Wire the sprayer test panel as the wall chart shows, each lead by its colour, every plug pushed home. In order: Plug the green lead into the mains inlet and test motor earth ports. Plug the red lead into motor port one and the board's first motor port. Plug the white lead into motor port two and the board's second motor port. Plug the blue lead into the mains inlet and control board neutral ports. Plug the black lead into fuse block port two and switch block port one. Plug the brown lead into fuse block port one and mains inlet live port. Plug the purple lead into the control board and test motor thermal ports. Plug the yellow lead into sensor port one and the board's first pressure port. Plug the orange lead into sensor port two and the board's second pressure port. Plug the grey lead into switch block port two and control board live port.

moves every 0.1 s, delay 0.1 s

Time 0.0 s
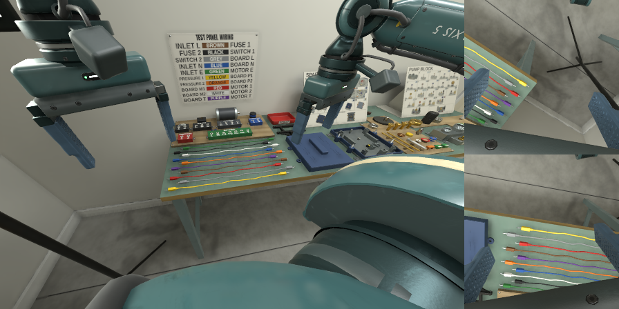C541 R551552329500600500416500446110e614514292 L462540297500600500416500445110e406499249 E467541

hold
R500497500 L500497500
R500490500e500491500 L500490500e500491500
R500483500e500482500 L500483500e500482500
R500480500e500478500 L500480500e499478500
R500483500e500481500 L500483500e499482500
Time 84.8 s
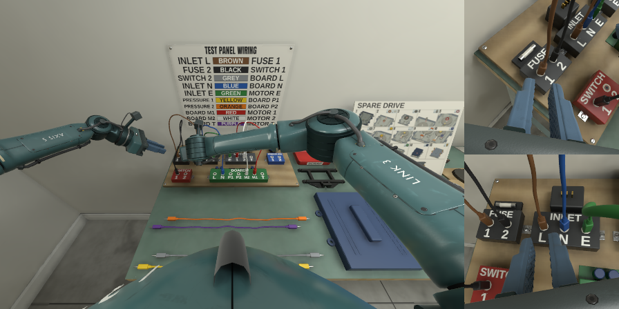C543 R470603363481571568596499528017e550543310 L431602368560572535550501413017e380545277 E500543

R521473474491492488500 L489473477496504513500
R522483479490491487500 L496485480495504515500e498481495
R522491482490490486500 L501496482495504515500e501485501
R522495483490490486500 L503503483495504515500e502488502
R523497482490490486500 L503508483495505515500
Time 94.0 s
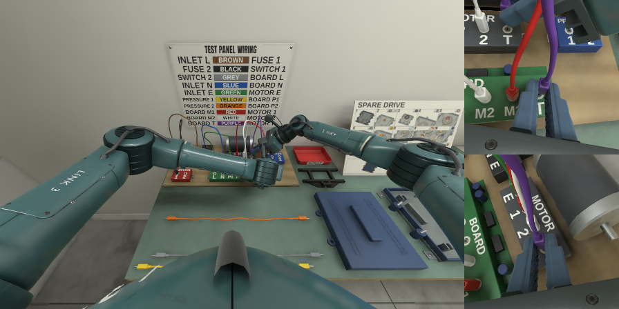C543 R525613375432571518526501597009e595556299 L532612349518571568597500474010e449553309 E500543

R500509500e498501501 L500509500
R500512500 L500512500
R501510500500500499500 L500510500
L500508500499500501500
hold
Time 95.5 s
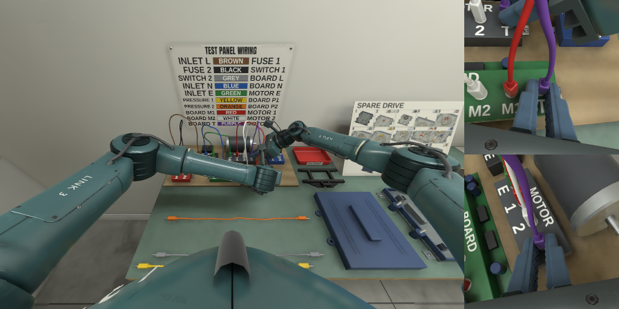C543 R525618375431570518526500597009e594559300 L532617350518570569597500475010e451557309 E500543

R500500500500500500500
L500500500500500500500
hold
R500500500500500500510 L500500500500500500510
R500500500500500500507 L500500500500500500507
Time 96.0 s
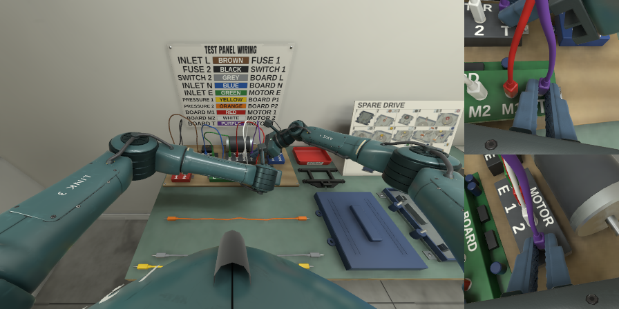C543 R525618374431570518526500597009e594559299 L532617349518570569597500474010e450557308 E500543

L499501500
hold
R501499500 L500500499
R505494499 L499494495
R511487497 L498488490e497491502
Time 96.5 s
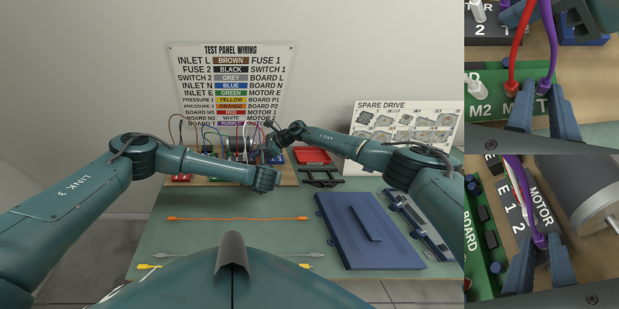C543 R526617374431570518526500597016e594559299 L532617349518571569597500474017e450557308 E500543

R519478495 L496486488
R525470494500500499500 L497487489
R529463493500500497500 L499491492498501502500
R529459491499499495500 L498492494496503504500
R526461484498499492500 L491487486494506507500
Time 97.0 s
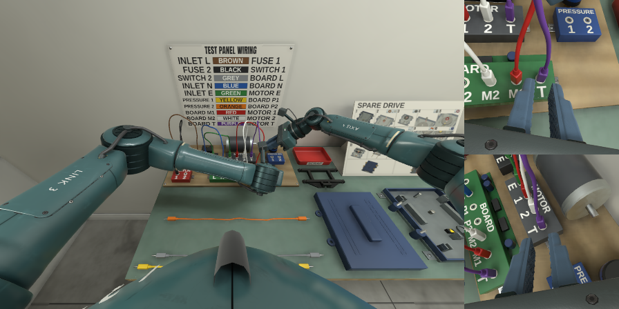C543 R537602371433572518526499597016e604551295 L531611344518572567596501473017e448553309 E500543

R520468478498499488500 L483483477492508510500
R513479474498498485500 L478485475491509512500
R508487472498497485500 L476490477490510513500
R505493472497498485500 L476494478490510514500
R504497471497498484500 L475496478489510514500
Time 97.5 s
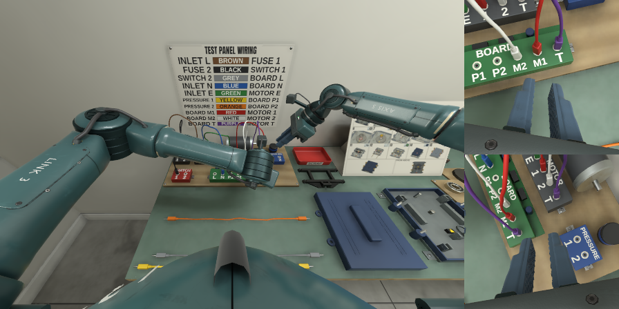C543 R545589359451586514522497597016e612537289 L521604332512584553589515457017e442544310 E500543

R504499470498498484500e501481497 L473497478489510514500
R504501469498498484500 L472497477489510513500
R504503468498498484500 L471498477490510513500
R503505466497498484500 L471500477490510514500
R503507465497498485500 L470501477489510514500
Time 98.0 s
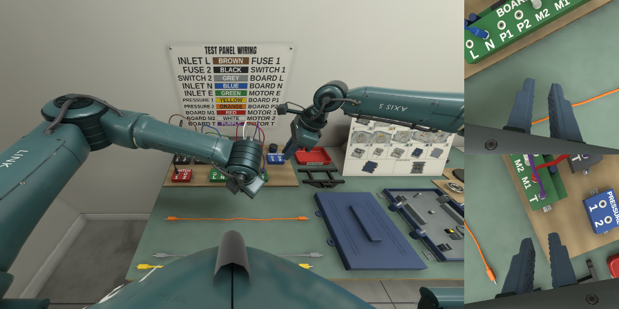C543 R547590342479597509518495598016e614529287 L506603320498594535574525438017e434538310 E500543

R503508464498498485500 L468501476489510514500e489491498
R502509463498498484500 L466502475490510513500e490491497
R502510462497498484500e489488507 L466503474490510513500
R502511462497498484500e488490509 L465505474489510514500
R502511462498498484500e485493512 L465505474489509514500
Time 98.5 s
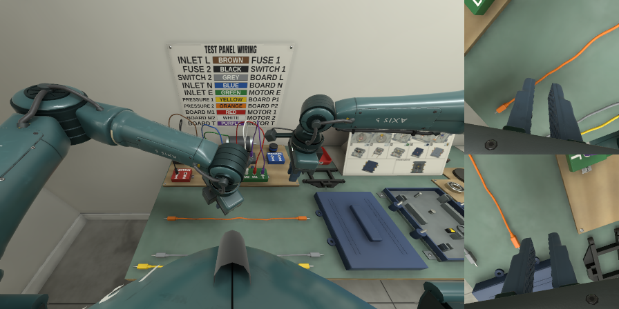C543 R548594323507600505513495599016e611523288 L489603307479596519554527420017e428533309 E500543

R502513461497498485500e481496514 L466507474490509514500
R501513462497498485500 L466507475490510513500
R501514464498498484500 L467508476489510513500
R501515465498498484500 L468508476489510513500
R502516467497498485500 L470508477490510514500
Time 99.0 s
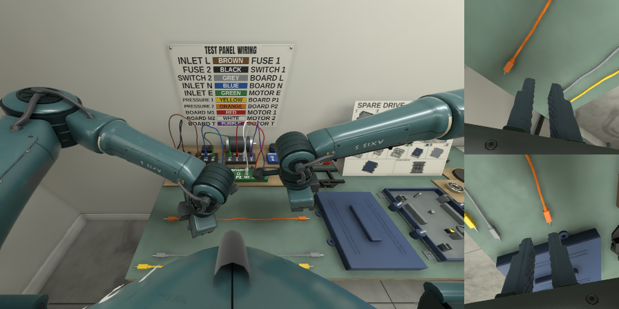C543 R549601303536593502508495600016e600521296 L470607294458591507532521408017e424534308 E500543

R502516468497498485500 L471508478490510514500
R501516469498498484500 L473509478489510513500e510499502
R501517469498499484500 L472511478489510513500e513497503
R501520466497499485500 L469512477491510513500
R500523463498499487500 L467515474491509512500
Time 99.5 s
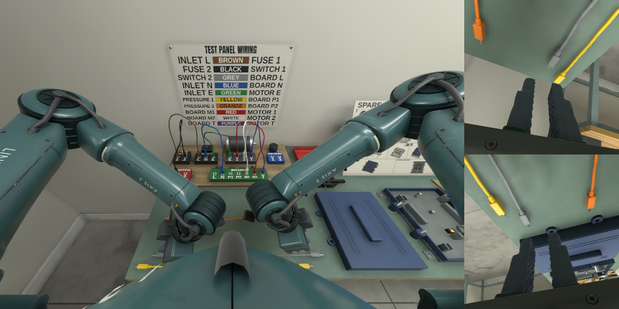C543 R549610285561579499504498600016e579528307 L455612282438578501509508401017e427535309 E500543

R499524467499499491500 L472518478493506508500
R500523476499499494500 L480518484496504505500
R500515487 L489512491498502503500
hold
hold
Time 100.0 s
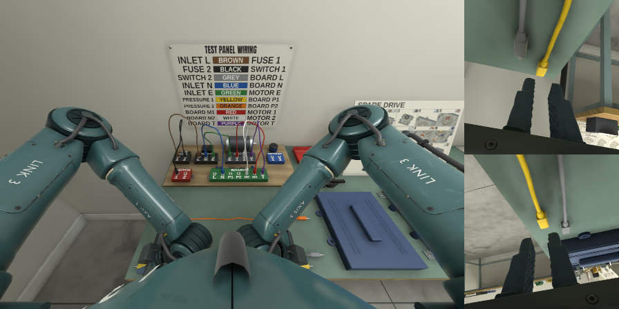C543 R549620273571571499501500600016e563543310 L444620273429570500500500400017e428543309 E500543

hold
hold
R502506503e498498500 L495505502
R504511506e499502499 L491510503
R504512505 L492513502
R504511501499500500500 L495512500
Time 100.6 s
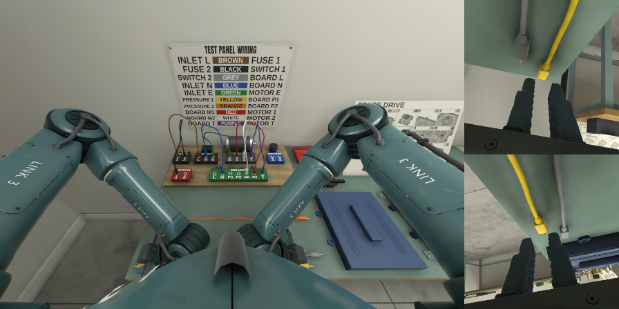C543 R550622274571571499502500600016e563543310 L442622274429570500500500400017e427544309 E500543

R502509500 L498509499
R501507500 L499506500
hold
L500501500
hold
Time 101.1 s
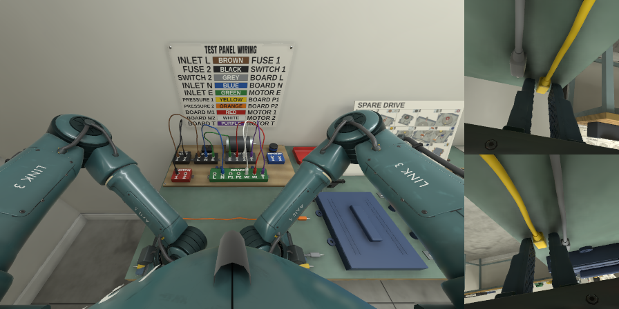C543 R551627274571571499502501600016e563546310 L440626274429570500500500400017e426547308 E500543

R499500500500500500483 L500500500500500499483
hold
hold
hold
R501494503 L502494502501499500500
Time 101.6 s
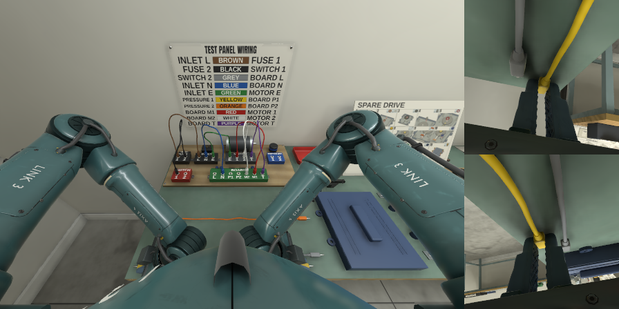C543 R551627274571571499502500600010e563546310 L440626274430571500500500400010e426547308 E500543

R502483508501500501500 L506483505
R504473518501500504500 L512473510503497497500
R507469529501501508500 L519470518506493493500
R508471533501502511500 L522473521509491491500
R507477531502502513500 L521478520510490490500
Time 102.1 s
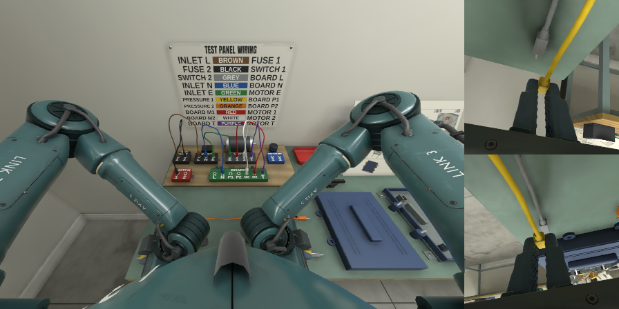C543 R552617282566575499502499600010e573534309 L445616278433575500506505400010e424538308 E500543

R506481528502501514500 L518482518511489490500
R506483527502501514500 L517485517511489490500
R506484527502501514500 L518486517511489489500
R506485528502502514500 L519486518511489489500
R506486530502502514500 L519487518511489489500
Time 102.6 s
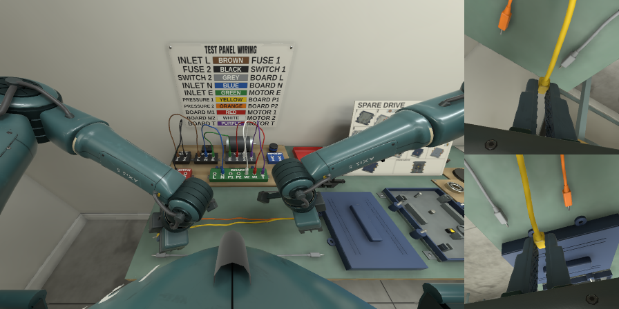C543 R556606297545589500505497600010e598522298 L456606288449586504528521406010e418529305 E500543

R506486531502502514500 L520488519511489489500
R507487532502502514500 L521489520511489489500
R506488533502502514500 L521489520511489489500
R506489534502502514500e518503482 L522490520511489489500
R507490535503502513500e514502485 L522491520511489489500
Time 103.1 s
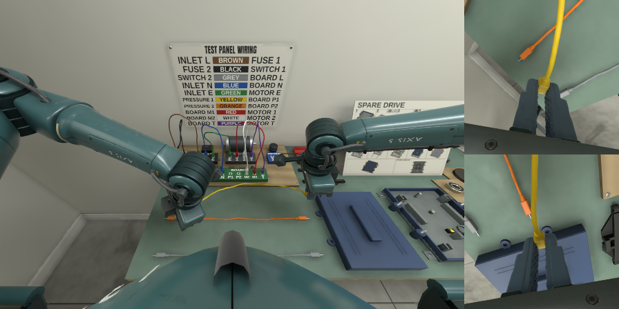C543 R560599314520598502510496599010e614522284 L466600298465593513551531420010e415525304 E500543

R507491535503502513500 L522492521512489490500
R506492534502502514500 L522493520511489489500
R506493533502501514500 L522494520511489489500e505495501
R506493533502501514500 L521495520511490489500e506498502
R506494532502502514500 L520495520512490489500e506500502
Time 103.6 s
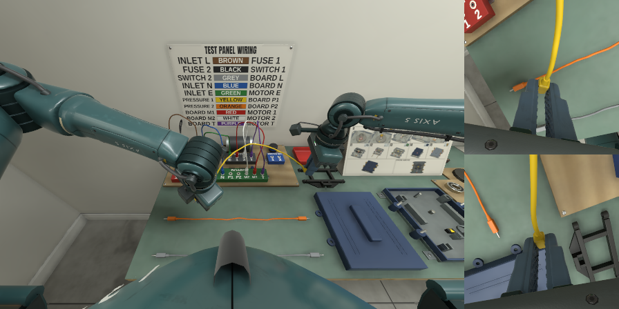C543 R564594332494600506515495599010e620525279 L478596309480594527573533439010e418523304 E500543

R505495531502502514500 L519496519511489489500
R504497529502502514500 L518497519511489489500
R503497529502502514500 L518498518511489489500
R503499528502502514500 L516499517511489489500
R502501528502502514500 L516500517511489489500
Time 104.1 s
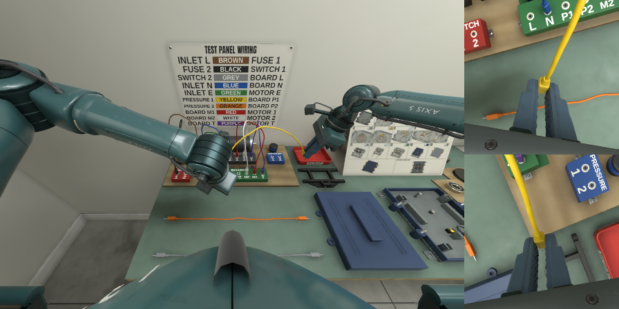C543 R566591348469595510519496598009e620529279 L488594319492590543589527462010e421524306 E500543

R500503527502502514500 L516501518511490489500
R499504527502502514500e493512510 L515503518511490490500
R497507527502502514500e491513511 L514505519511489490500
R494511528502502514500 L515507520511489489500
R489519526502502514500 L512514523511490489500
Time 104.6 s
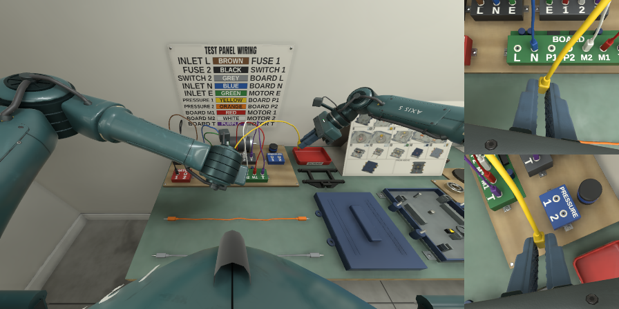C543 R567593363446583514523498597009e617536284 L497595329498580560598514485010e427529308 E500543

R482528520502502513500 L507524525510491490500
R477535513502501509500 L503531525508493493500e506522503
R474537509501501504500 L500532523
R474529507 L500524523
R474515506 L499513524
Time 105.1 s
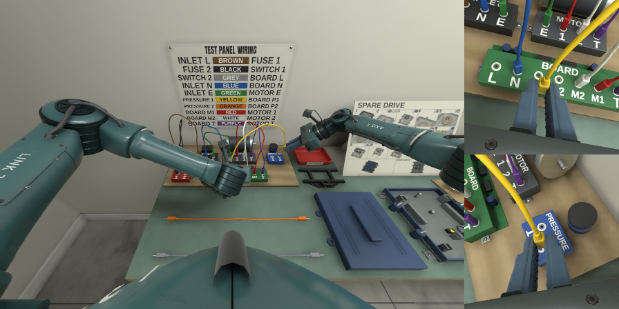C543 R557608373432571518525500597009e608550292 L500607342499571571600500501010e431541310 E500543

R481504504 L499504519
R491501502 L500501509
hold
hold
hold
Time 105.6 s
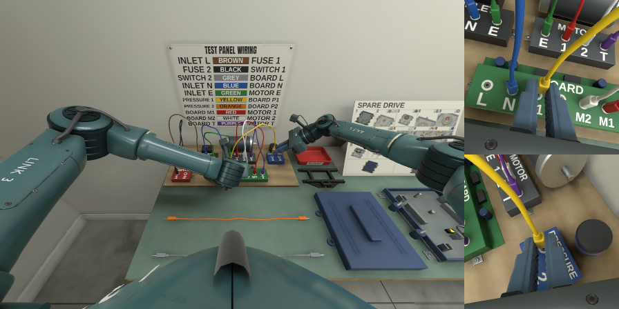C543 R549612375432571518526500597009e603552295 L500611349500571571600500500010e431543310 E500543

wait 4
R500499499 L500502499
R499499498 L500504499
hold
R499501500
R500504500 L500502500
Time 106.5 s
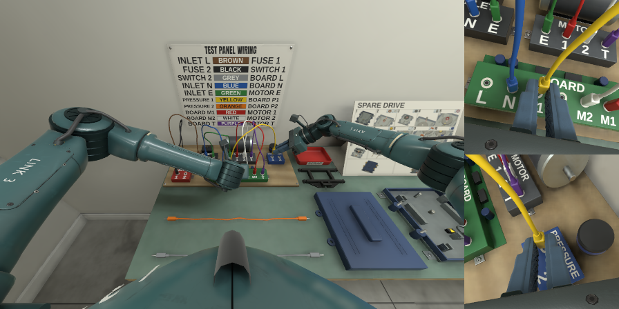C543 R549612374432571518526500597009e604552295 L500612349500571571600500500010e431543310 E500543

R500506500 L500505500
R500510500 L500510500
R500512500 L500513500
R500510500500500500500 L500510499
hold
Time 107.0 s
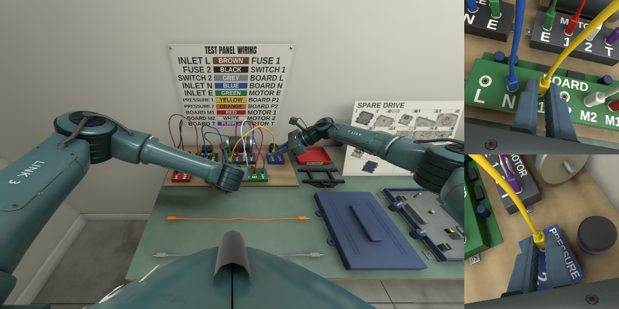C543 R549615375432571519526500597009e603554295 L500615349499570571600500501010e432546310 E500543

hold
hold
hold
R500509500 L500509500498500500500
R501513500 L500513499497500500500
R501515500499500498500 L500515499e502503500
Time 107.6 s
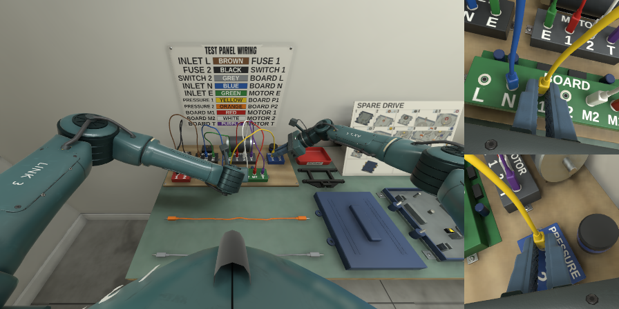C543 R549616375431570519526499597009e603555296 L500616350499570572600500501010e432547310 E500543

R500516500 L500516499
R500513500
R500511500 L500511499
R500506500499500499500 L500506500497501500500
R500501500 L500501500
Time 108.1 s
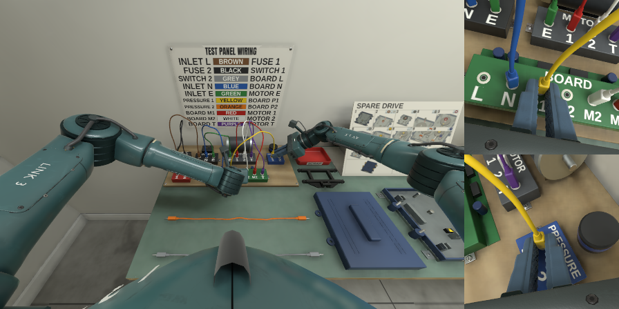C543 R549618375431570519526500597009e602556296 L500617350499569572600500501010e433547310 E500543

R500499500 L500499500498500500500
hold
R500499500500500500500
hold
R500499500500500500510 L500499500500500500510
R500500500500500500507 L500499500500500500507
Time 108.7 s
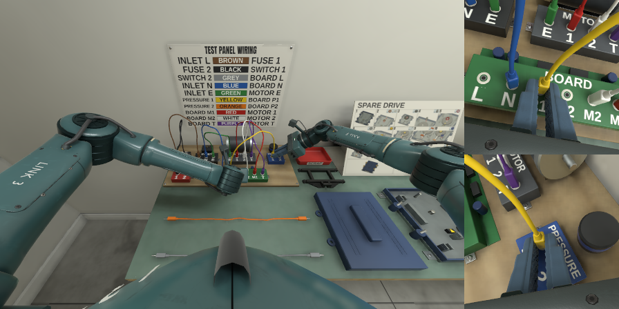C543 R549617374432571518526500597009e603555295 L500617349500571571600500501010e432546309 E500543

hold
hold
R501500500 L500500499
R505495498 L500495494
R511488497 L500488489
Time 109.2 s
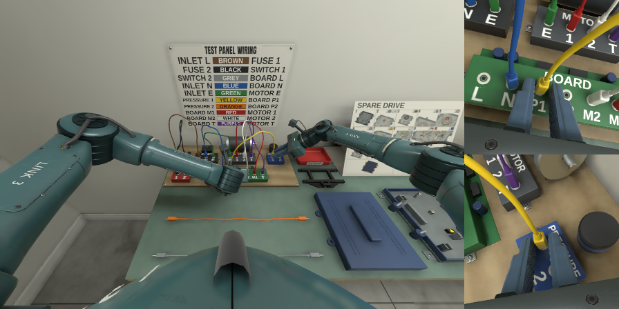C543 R549617374432571518526500597016e602555295 L500617349500571571600500501017e432546309 E500543

R518479495 L500480483
R523472495 L501475479
R527465493500499498500e518477489 L501469476498502502500e498479500
R528461492499499495500 L500467475496504504500
R525465487499499490500 L497470475493507507500
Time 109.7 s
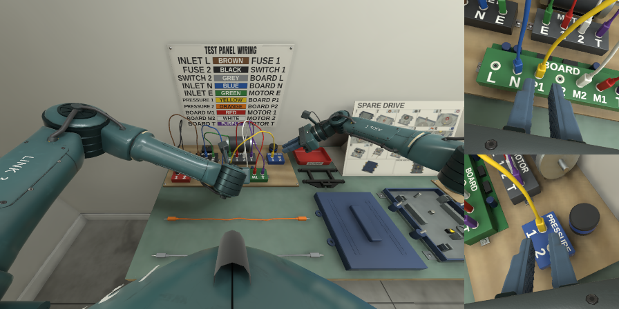C543 R559605372432571518525500597016e610548290 L500605339500571570600501499017e431540309 E500543

R520472483498499487500 L493476476490510510500
R513482482498498486500 L490484481489511511500
R508490483498498486500 L490491486489511511500
R505495483498498486500 L490496489489510511500
R503497482498498486500 L489498490489510511500
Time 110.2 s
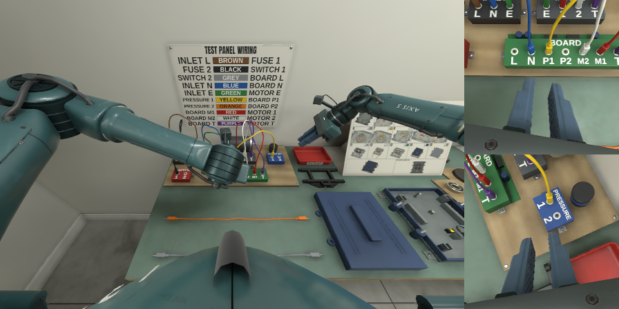C543 R568592363449585514523497597016e617535284 L497594328498582557597516481017e426528308 E500543

R501499482498498486500 L488500491489511511500
R500500482498498486500 L487501492489511511500
R499502482498498486500 L487502492489511511500
R498503481498498486500 L487502493489511511500
R497504480498498485500 L486503493489511511500
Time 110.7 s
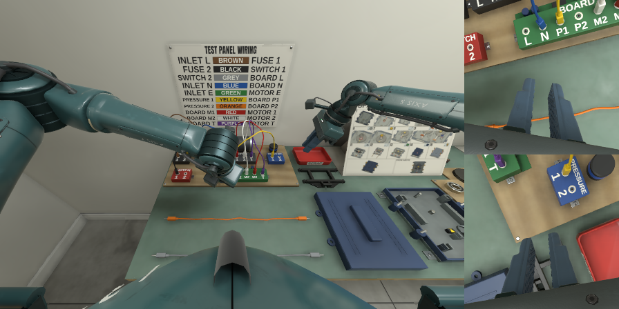C543 R568591354472596510519495598016e617528283 L490594323490591541586529457017e423525306 E500543

R496505479498498486500e494488504 L485504492489510511500
R496506479498498486500e493487504 L484506492489510511500
R497507479498498486500 L484507493489511511500
R496508478498499486500 L483507493489511511500
R495509478498499486500 L483507492489511511500
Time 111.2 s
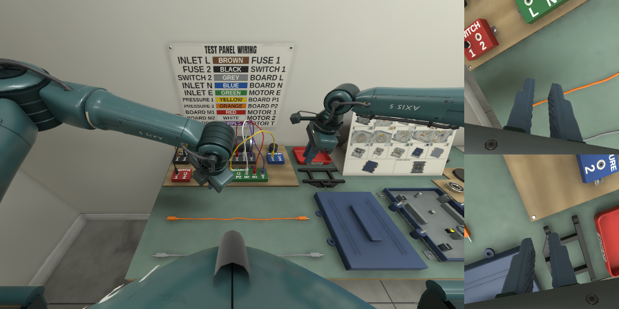C543 R566594343498600506514494599016e615522284 L482596319478594525569533435017e422524306 E500543

R495510478498498486500 L483509492489511511500e503500501
R496510478497498486500 L483510492489511511500
R496511478498498486500 L483510493489511511500
R496511478498498486500 L483510492489510511500
R496512479498498486500 L484510493489510511500
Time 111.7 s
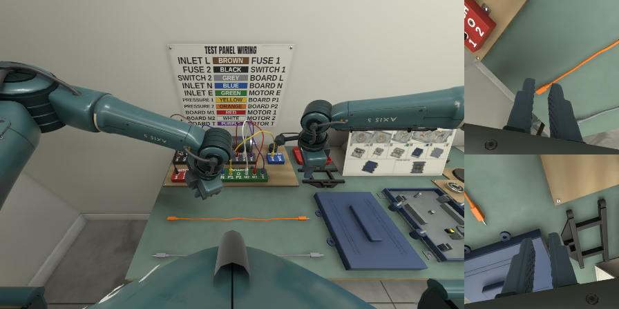C543 R564599331524597503509495599016e608520290 L473601315462592512546530417017e423525306 E500543

R496512480498498486500 L485511493489511511500
R496513481498498486500 L485512493489511511500
R496513482498499486500 L485512493489511511500
R496514482498499486500 L485512493489511511500
R496515482498498486500 L485513493489511511500
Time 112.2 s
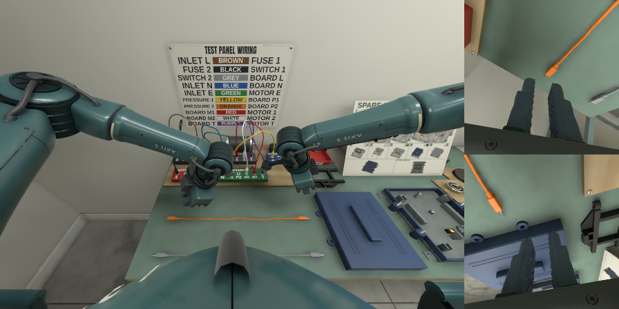C543 R562606320549587500505497600016e596520299 L465607311446584503524518405017e427529308 E500543

R496518479498498486500e466511517 L483515492489511510500
R496521477498498487500 L480518492490511510500
R496523478498499489500 L481522493492508508500
R497524483499499493500 L485523494495506506500
R498515491 L492515496497503503500
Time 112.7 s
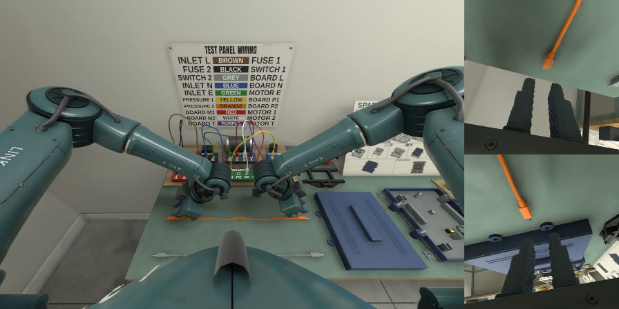C543 R559616309568573499501500600016e579528307 L456616307431573500503502400017e430535309 E500543

R499505497500500499500
hold
hold
R504505500 L496505500
R507511500 L492511500
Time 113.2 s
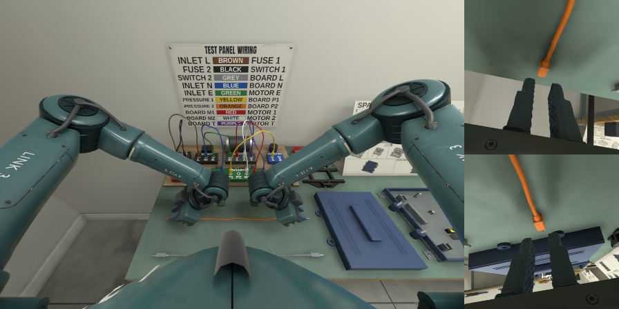C543 R559620307571570499501500600016e576532308 L453620306429571500500500400017e431538310 E500543

R506513500 L493513500
R503511500e504512500 L496511500
R501509500e507515499 L498509500
R501507500e505512499 L499507500
R500504500e505507499
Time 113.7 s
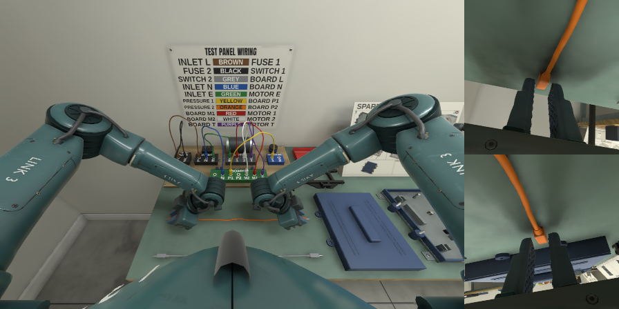C543 R561627307571571499501500600016e578538308 L451626307429571500500500400017e430542309 E500543

Re503502500
hold
R500500500500501500483 L500500500500500500483
hold
hold
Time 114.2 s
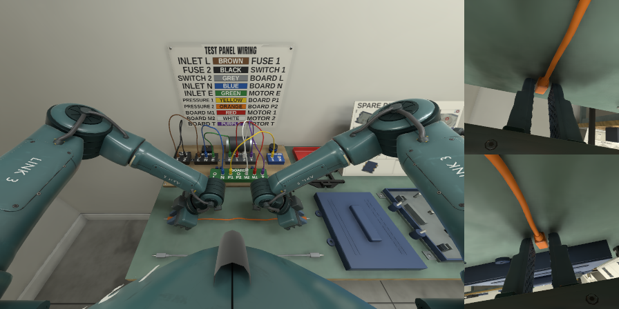C543 R561627307571571499502500600013e579539308 L451626306429571500500500400017e430542309 E500543

hold
hold
hold
hold
hold
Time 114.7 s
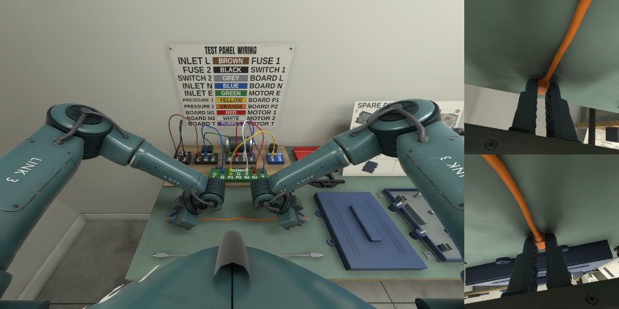C543 R561627307571571499502500600010e579539308 L451626306429571500500500400010e430542309 E500543

R500498501 L501498500
R501487501500500501500 L503488501501499499500
R503475501501500503500 L507477502502498498500
R506466503502502507500 L515470504505495494500
R508464507503503511500 L521468505508492490500
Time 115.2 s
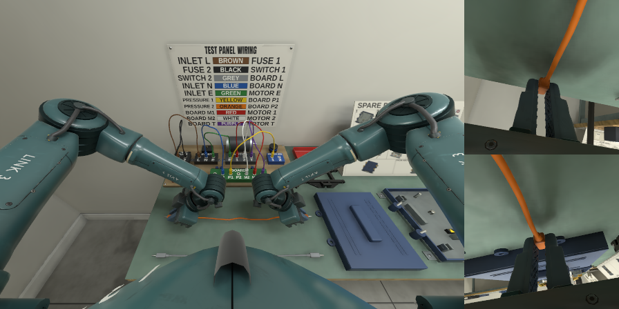C543 R562622307569572499502499600010e582535307 L452622307431572500502501400010e429539309 E500543

R507471510503504514500 L520473506509490488500
R505479512503504515500 L516480506509490488500
R505483514504504514500 L515484506510490487500
R505485516504504514500 L515484505510490487500
R505487517504504514500 L516485505510490487500
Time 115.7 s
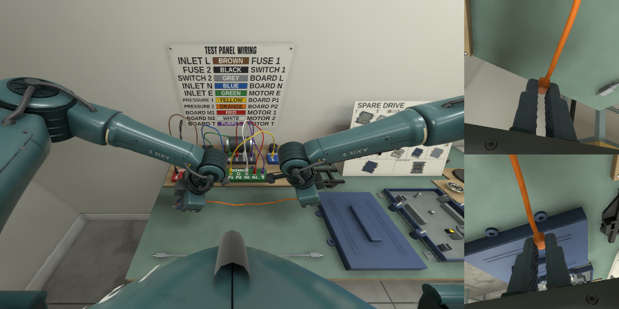C543 R565607313550587500509494599010e601523296 L462608310447585502520515403010e423530307 E500543

R506487519504504515500 L517486506510490488500
R506489520504504515500e523498477 L517487506509491488500e493490496
R505490522504504515500 L518487506509491487500
R505491523504503514500 L519488507510490487500
R505491524504504514500 L519489508510490487500
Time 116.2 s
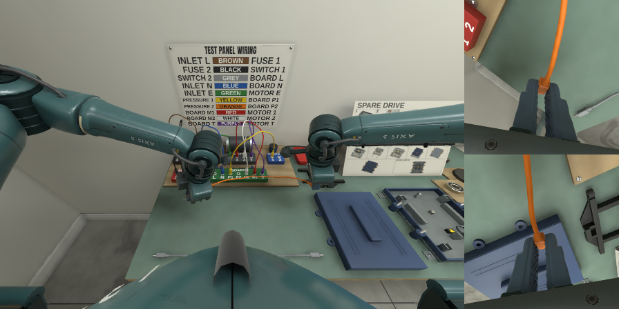C543 R568601323524597504519491598010e615522284 L470601313467594511541525412010e417525305 E500543

R504492524504504515500 L520490508510491488500
R504494524504504515500 L520491509510491488500
R504495524505504514500 L520493509509490487500
R503496524504504514500 L519494509509490487500
R502497525504503515500 L519495510510491487500
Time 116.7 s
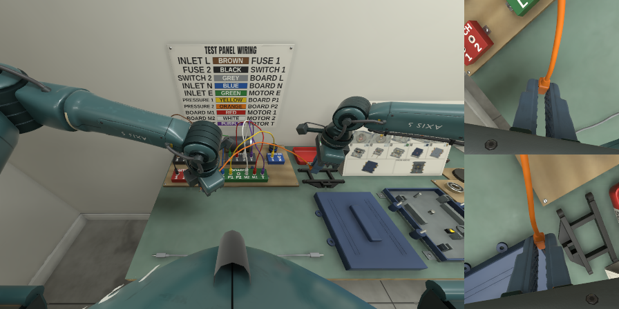C543 R571597336499599511528490595010e621526277 L481596317486596524562527427010e416524304 E500543

R501497525504503515500 L519495510510491487500
R501499525504504515500 L519496511510490487500
R500500525504504515500 L518497511510490488500
R499501525504504514500 L518499512510491488500e505505503
R498502525504504514500 L518500513510491487500e505506503
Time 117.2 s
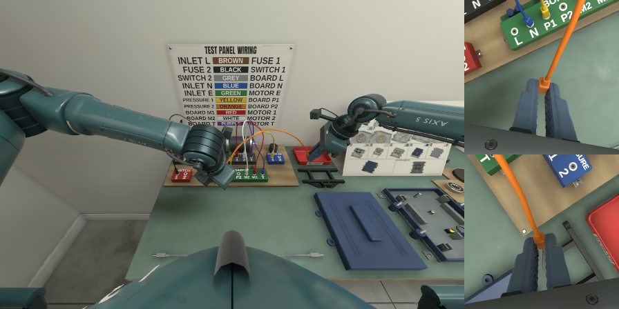C543 R572596349473594519537492593010e624531275 L491593323503591541580522445010e417526304 E500543

R497503525505504515500 L517501513509491487500
R496504524505504515500 L517502513509490487500
R495506524504504515500 L517504514510490487500
R494510524504504514500 L516508516510491488500
R489519522504504514500e492518510 L514519521510491488500
